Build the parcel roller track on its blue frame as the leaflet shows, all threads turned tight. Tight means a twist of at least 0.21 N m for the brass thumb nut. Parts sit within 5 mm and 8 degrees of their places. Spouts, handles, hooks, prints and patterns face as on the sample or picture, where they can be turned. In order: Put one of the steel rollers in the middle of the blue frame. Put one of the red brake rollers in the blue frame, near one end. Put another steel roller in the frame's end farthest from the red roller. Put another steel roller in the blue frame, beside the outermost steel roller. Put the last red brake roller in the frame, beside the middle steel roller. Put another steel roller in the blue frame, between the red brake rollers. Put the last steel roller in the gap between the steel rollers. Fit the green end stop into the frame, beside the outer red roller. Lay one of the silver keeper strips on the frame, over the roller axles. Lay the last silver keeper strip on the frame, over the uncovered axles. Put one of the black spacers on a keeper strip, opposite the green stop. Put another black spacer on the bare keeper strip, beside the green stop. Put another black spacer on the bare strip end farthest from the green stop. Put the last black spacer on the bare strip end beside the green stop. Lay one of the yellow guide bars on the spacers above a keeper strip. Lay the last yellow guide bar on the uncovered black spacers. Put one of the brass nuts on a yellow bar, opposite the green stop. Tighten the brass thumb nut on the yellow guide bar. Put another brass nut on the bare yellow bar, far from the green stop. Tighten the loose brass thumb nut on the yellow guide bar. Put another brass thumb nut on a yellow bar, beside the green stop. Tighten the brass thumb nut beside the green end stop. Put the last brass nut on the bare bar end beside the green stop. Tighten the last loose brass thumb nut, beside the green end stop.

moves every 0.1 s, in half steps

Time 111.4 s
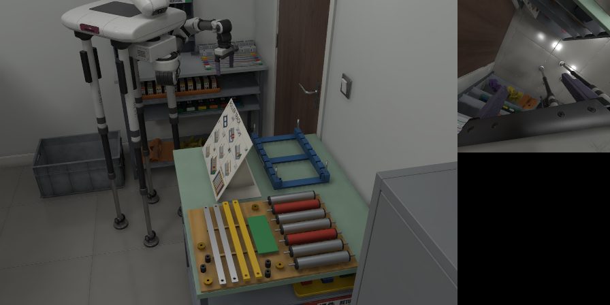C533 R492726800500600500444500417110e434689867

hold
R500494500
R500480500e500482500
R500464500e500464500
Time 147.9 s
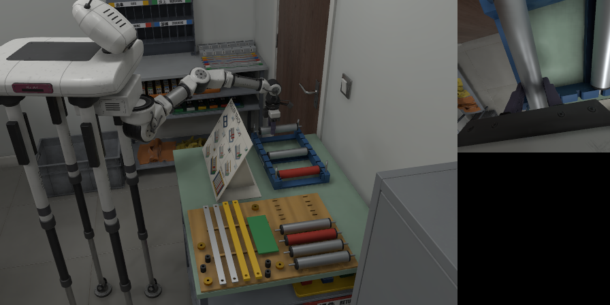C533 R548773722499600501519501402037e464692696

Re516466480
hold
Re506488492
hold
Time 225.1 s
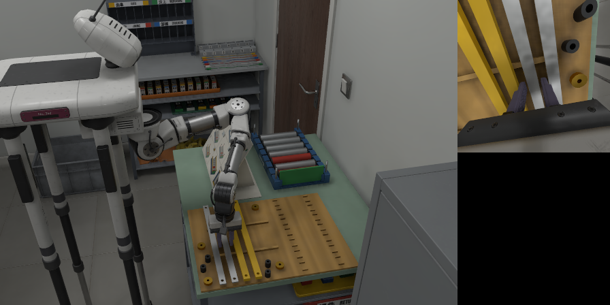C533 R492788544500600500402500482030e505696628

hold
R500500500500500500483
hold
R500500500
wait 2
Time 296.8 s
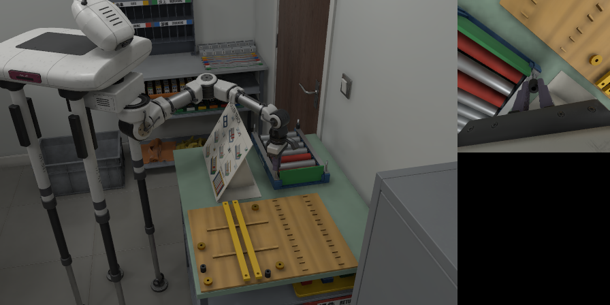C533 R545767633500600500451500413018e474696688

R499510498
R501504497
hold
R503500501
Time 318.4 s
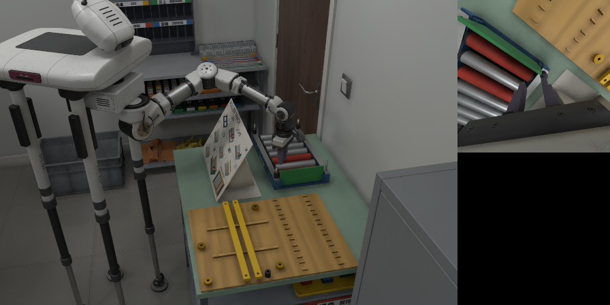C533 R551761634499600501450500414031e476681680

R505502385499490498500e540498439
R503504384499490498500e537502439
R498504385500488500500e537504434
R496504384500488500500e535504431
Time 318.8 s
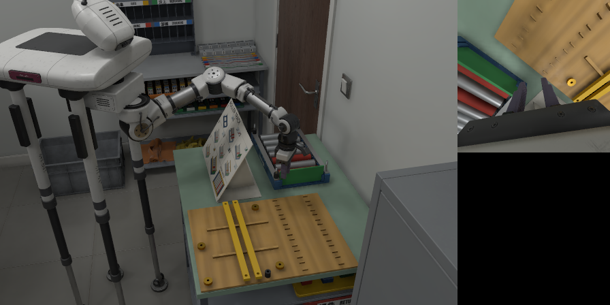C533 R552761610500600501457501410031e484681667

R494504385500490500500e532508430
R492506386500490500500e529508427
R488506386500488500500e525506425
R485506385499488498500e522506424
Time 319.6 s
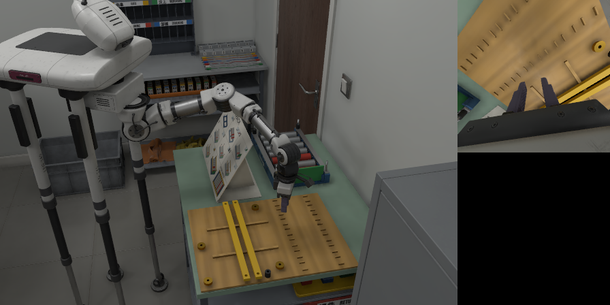C533 R546765563500600500472500404031e494685634

R471512388500490500500e505516413
R469514389500488500500e500520413
R467518390499488498500e496520413
R466520393499488498500e490520412
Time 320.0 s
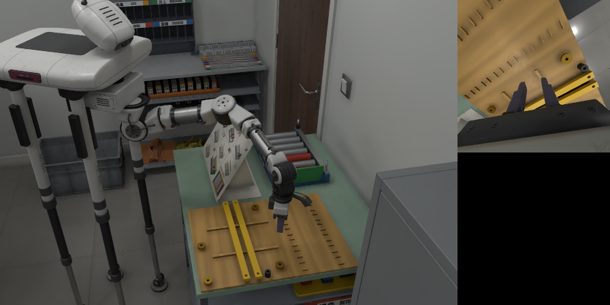C533 R540767543500600501479501402031e494689616

R463524395500490500500e486528412
R461528396500490500500e482534409
R462540402499488498500e479536411
R464548415499488498500
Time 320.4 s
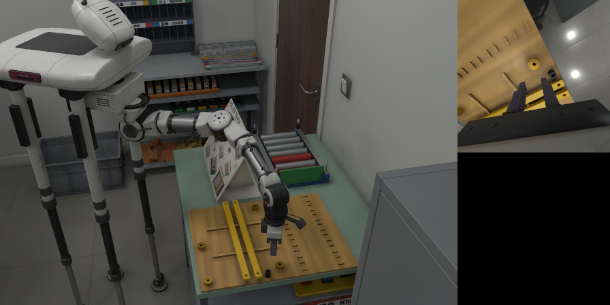C533 R532772521500600501487501401031e490696597

R473546439500492500500
R483536461500496500500
R493520483
hold
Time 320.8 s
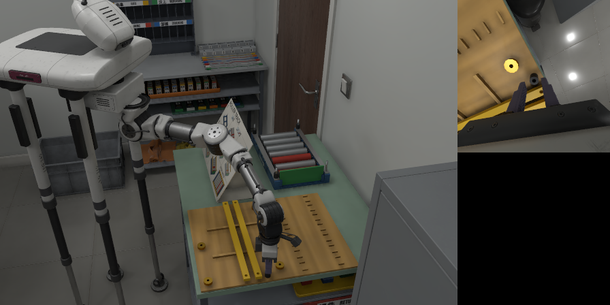C533 R527781509500600501492501400031e487702588

hold
hold
hold
hold
R500508500
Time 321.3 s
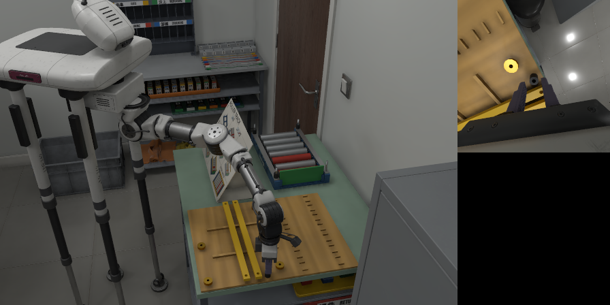C533 R527781509500600501492501400031e487702588

R500518500
R500528500
R500534500
R499530498
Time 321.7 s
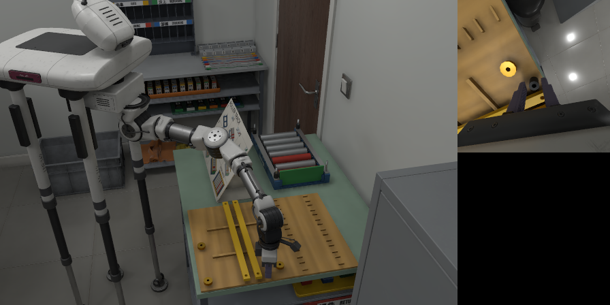C533 R527786509500600501492501400031e487705588

R499518498
R500508500
hold
hold
R500500500500498500479
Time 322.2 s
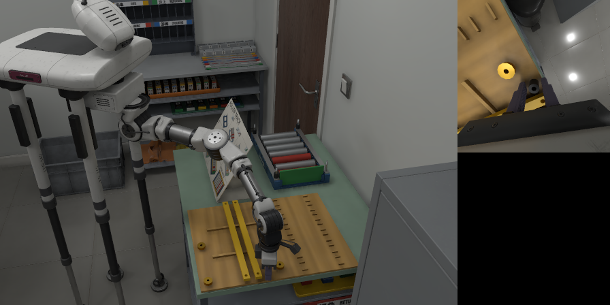C533 R527789509500600501492501400031e487707587

hold
hold
hold
hold
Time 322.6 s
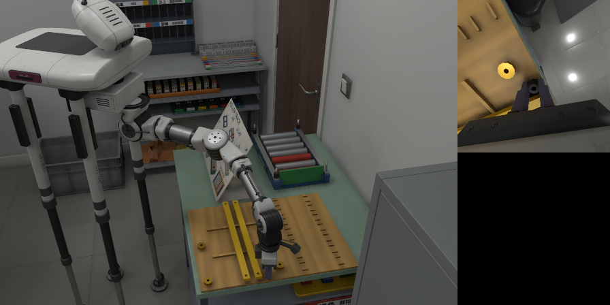C533 R527789509500600501493501400019e487707587

hold
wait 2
R500490500
R500476500e500480500
R500452500e499464507
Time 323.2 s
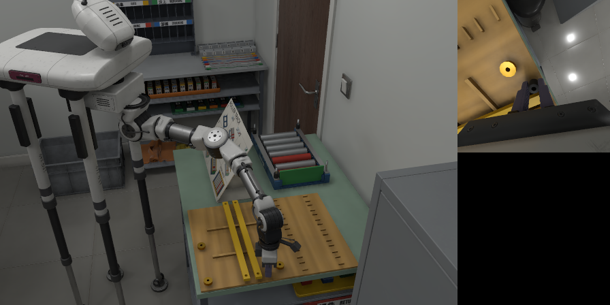C533 R527787509500600501493501400019e487705587

R500432500
R500414500
R500406500
R500404500e495452507
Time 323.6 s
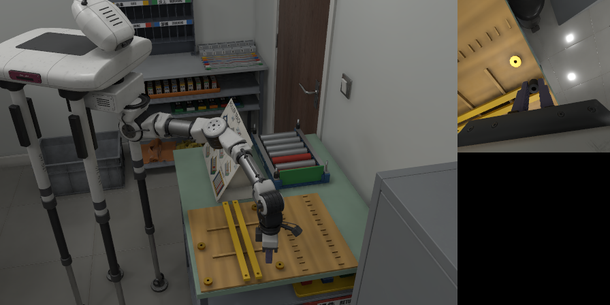C533 R527768509501600501493501400019e487696589

R500410500e492454502
R500432500e493466499
R500456500e494478501
R500480500
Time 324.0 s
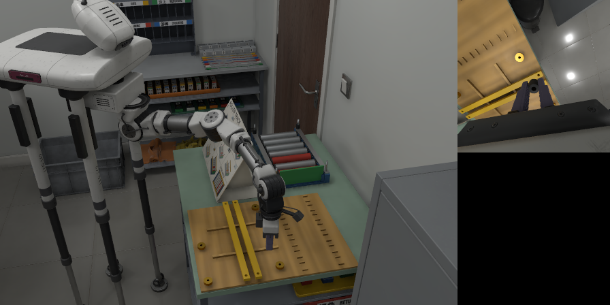C533 R527755509500600500493501400019e486689590

hold
hold
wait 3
B499501499
B497504498
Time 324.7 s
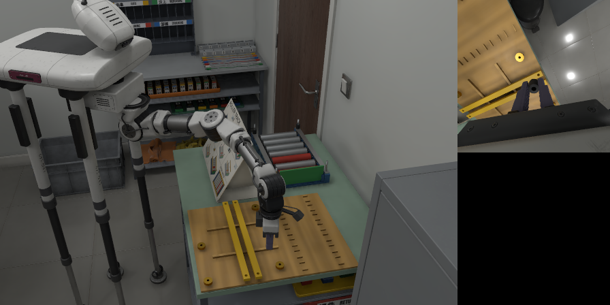C533 R527755509500600501493501400019e485689589

B494507495
B491511492
B488515489
B486519487
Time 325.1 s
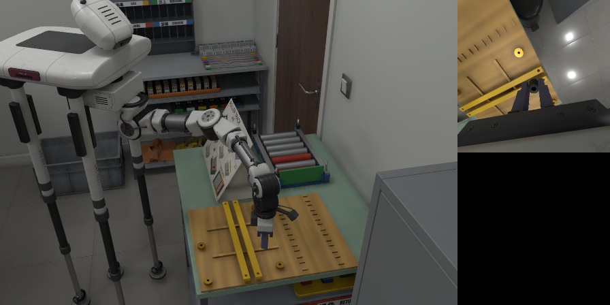C533 R522755510500600501491501400019e482689592

B483522484
B480526481
B477529479
B475532477
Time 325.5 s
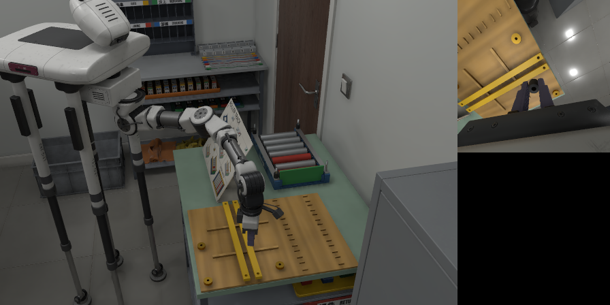C533 R511755514500600501486501401019e475689597

B473534475
B471537473
B469540471
B468542470
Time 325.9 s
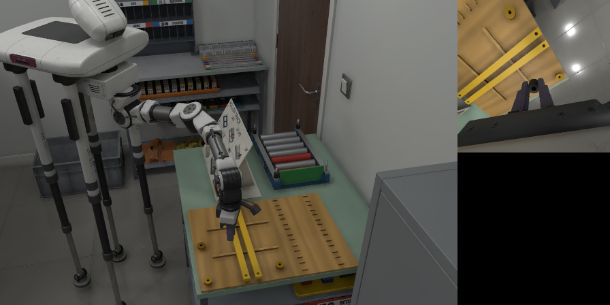C533 R497755519500600501479501402019e465689606

B467544469
B466545468
B464547467
B464548466
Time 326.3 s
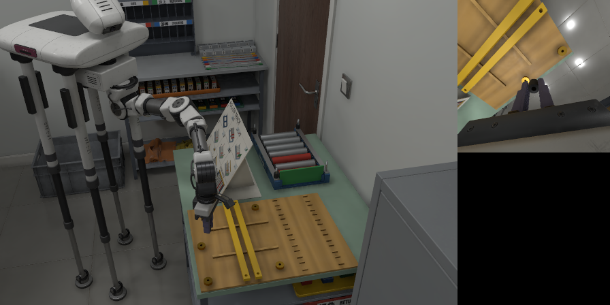C533 R475755530501600501469501405019e454689618

B463548465
B464548465
B464548466
B464548466
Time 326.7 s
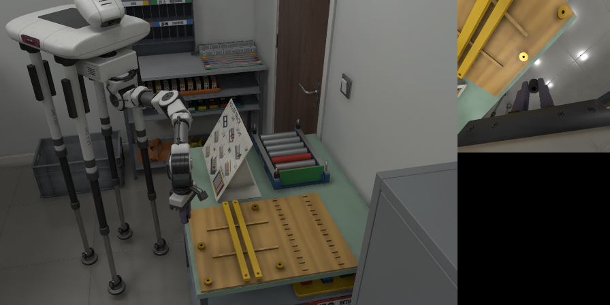C533 R455755542501600501460501408019e443689632

B464547466
B465546467
B466544469
B467542470
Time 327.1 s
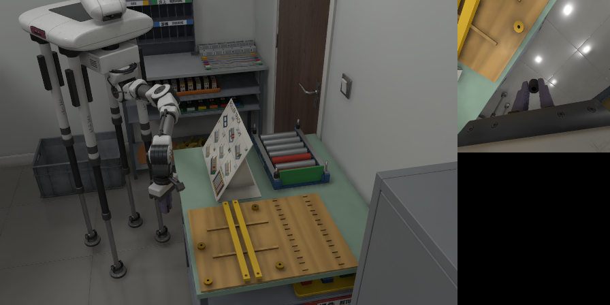C533 R440755554501600500452501412019e434689646

B469540471
B471538472
B473536474
B475533476
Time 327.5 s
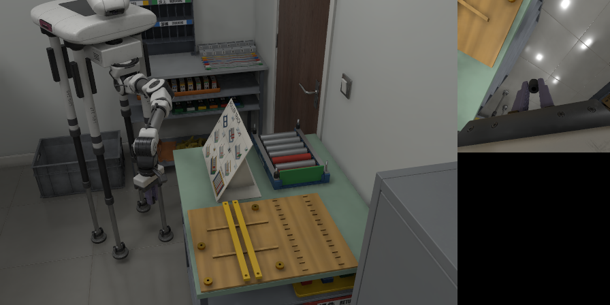C533 R424755568501600500444501417019e428689659

B477530479
B479526481
B481523483
B484520485
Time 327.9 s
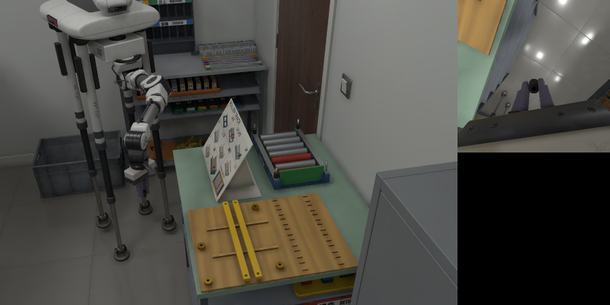C533 R415755578501600500440501420019e424689668

B487516488
B491512491
B494508494
B496505497
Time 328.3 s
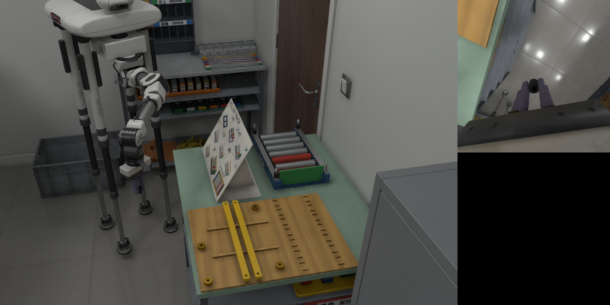C533 R411755583501600500438501422019e422689672

B499503500
B503505501
B507510502
B511516503
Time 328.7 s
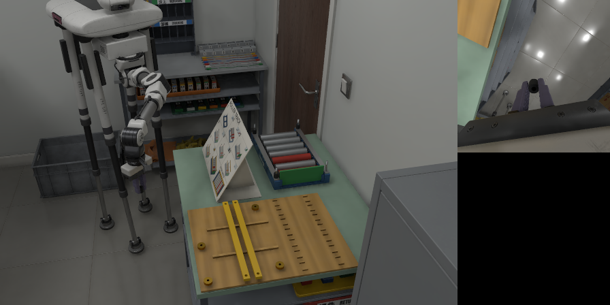C533 R412755583501600500438501422019e424689673

B514522504
B517527504
B520531505
B523535506
